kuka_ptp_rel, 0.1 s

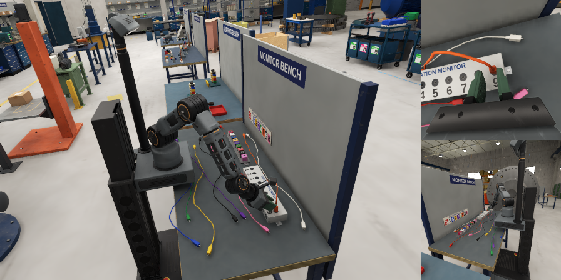R joints 55 47 101 -90 -35 49, 460 -382 79, 72 -2 -69, -4 -100 -1, 24. Torso joints 573. Base. Camera 135 -1137 853, 12 86 -49, 98 -18 -8

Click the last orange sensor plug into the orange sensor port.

PTP_REL {A1 -1.62, A2 -3.31, A3 3.74, A4 4.55, A5 2.18, A6 0.29}
